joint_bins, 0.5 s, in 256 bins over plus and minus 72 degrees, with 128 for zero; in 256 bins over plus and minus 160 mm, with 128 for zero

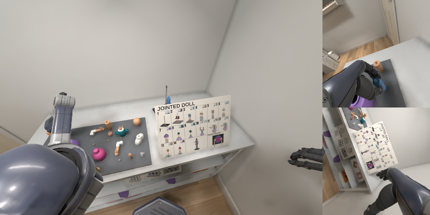R joints 91 65 -45 114 98 -101 -49, 358 -362 254, 30 -17 -94, 51 86 0, 96, tips 15 -12 123, 21 106 124, 4 106 125, -13 107 122, -28 104 102. L joints 86 51 -46 76 -4 -104 92, 259 710 87, 13 16 -98, 75 -66 0, 18, tips 16 -28 124, 24 -60 126, 7 -62 126, -10 -40 61, -21 -40 55. Torso joints 481. Base. Camera 109 31 609, 69 27 -68, 36 -93 0

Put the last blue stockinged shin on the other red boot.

128 128 128 128 128 128 128 255 128 128 128 128 128 128 128 128 128 128 128 128 128 128 128 127 131 130 129 129 125 126 8 127 128 128 128 128 128 128 128 128 128 127 126 128 127 126 128 128 128 128
